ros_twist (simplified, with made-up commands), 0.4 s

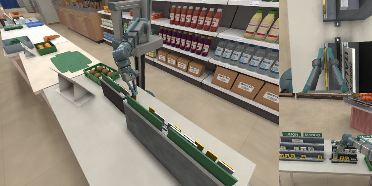R 516 -467 102, 43 -1 -90, -1 -100 1, 4. Camera 993 -832 594, -59 50 -64, 67 75 -3

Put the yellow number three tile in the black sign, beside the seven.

twist: {linear: {x: 0.000, y: 0.000, z: -0.026}, angular: {x: 0.00, y: 0.00, z: 0.00}}
gripper: {position: 0.000}
